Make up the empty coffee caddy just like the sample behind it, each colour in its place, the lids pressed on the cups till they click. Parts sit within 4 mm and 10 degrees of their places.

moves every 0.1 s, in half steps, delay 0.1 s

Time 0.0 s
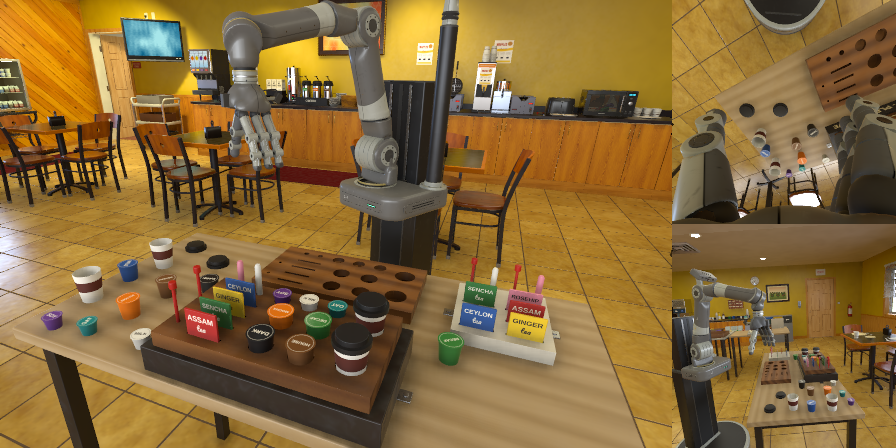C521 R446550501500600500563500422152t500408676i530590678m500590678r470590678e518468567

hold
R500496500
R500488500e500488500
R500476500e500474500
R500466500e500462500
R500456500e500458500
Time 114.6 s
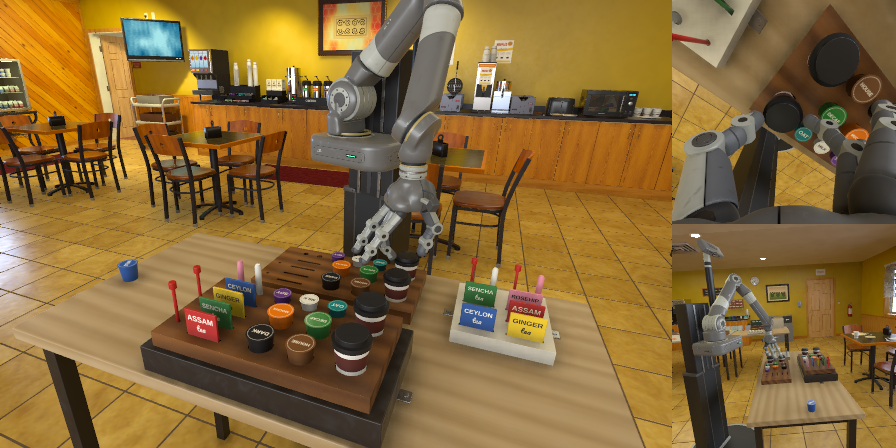C521 R543595456500600500403500474054t500460676i530617663m500537678r470615664e562446512

R500466500e497484524
R500478500e496490515
Re499498506
R500500500
hold
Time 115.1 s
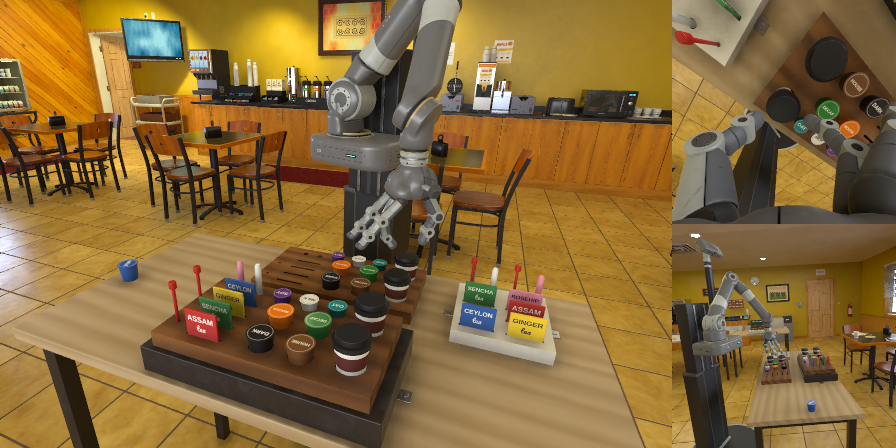C521 R543589456500600500403500474054t500460676i530624657m500537678r470625657e562444517

R500500500t500504500m500497500
R504500492501496502500t500512500m500489500
R512500479500488503500m500489500
R521500461500478503500t500512500m500489500
R529500441500470503500t500511500m500489500
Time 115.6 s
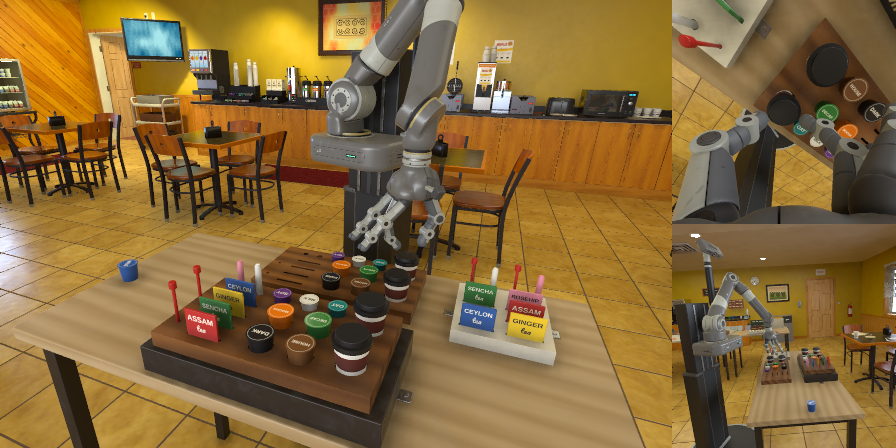C521 R544589454499600500405499470038t500468676i530624657m500529678r470624657e563445516

R540500421498460504500t500503499i500499501m500496499
R550502407496450505500t500502500i500501500m500498500
R553504402495448503500t500501500m500499500
R552508400495448503500t500504499i500497502m500495499r500499501
R550514404495450503500t500499500i500499500m500501500r500500499
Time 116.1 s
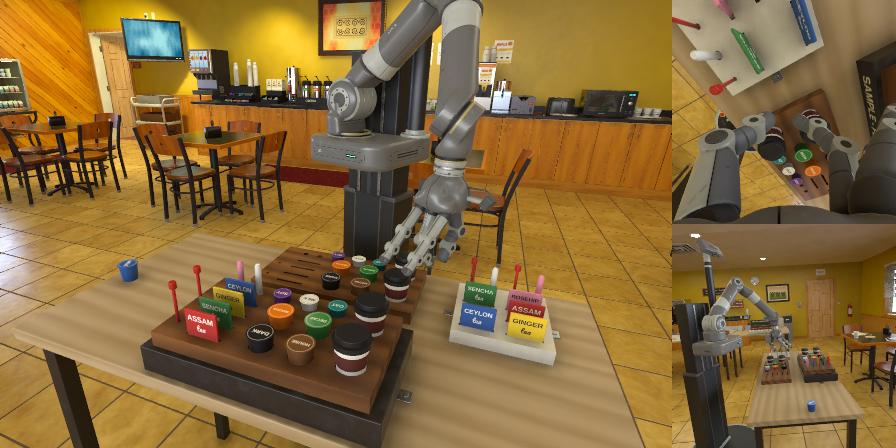C521 R556589432496600497424495435022t500476676i530625656m500522678r470624657e566453507

R547518411494452502500t500503499i500501499m500496499r500499501e508550455
R541518425494460502500t500502501i500505495m500499501r500501499e505544462
R530514442496470501500t500501500i500505496m500499500r500502498e500534468
R519508460494480499500t500504499i500502498m500494498r500499500
R511506478496488498500t500501500i500504496m500499500r500502498
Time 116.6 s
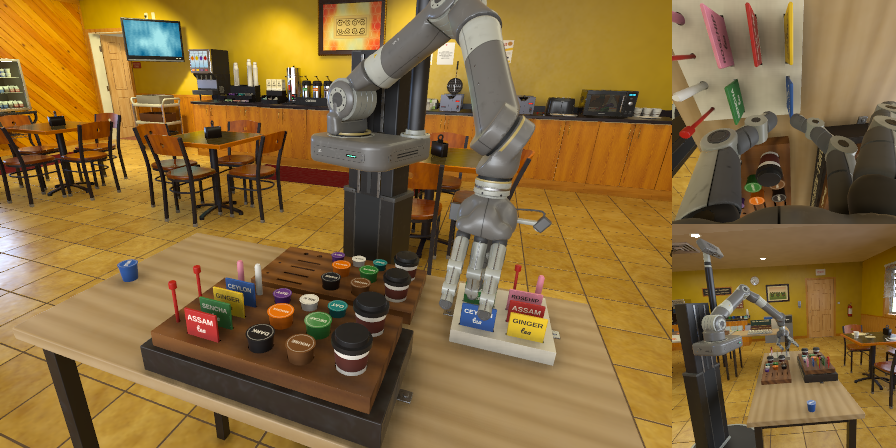C521 R567594410495600492456491410016t500479675i530620661m500518677r470623659e568466495

R506502491t500503499i500502498m500496499r500502498
Rt500498501i500505495m500504502r500506495
R500500500500500500500t500501500i500504496m500498500r500504496
Rt500499501i500505496m500503501r500505496
Rr500504496
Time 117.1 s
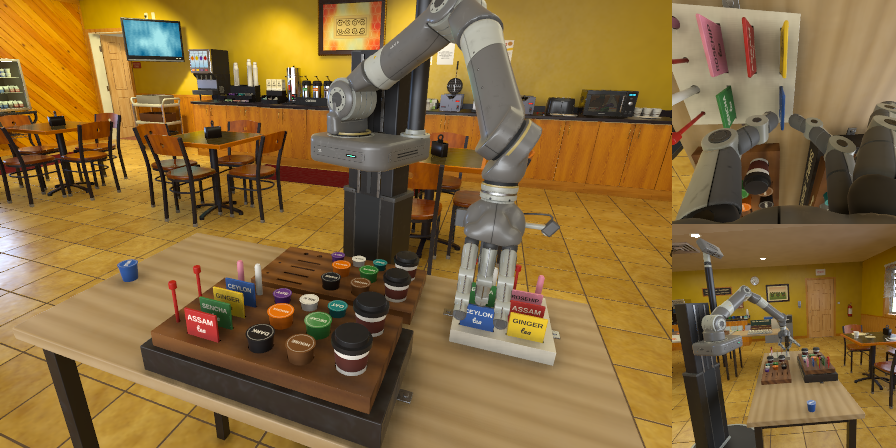C521 R569595407496600491461490408013t500480675i530619662m500517677r470622660e567468493

R498502501t500503501i500505495m500498501r500504497
R498512501499498498500t500504500
R498526501499496498500t500505500m500496500
R498528501t500505500m500495500
R498522501t500505500m500495500
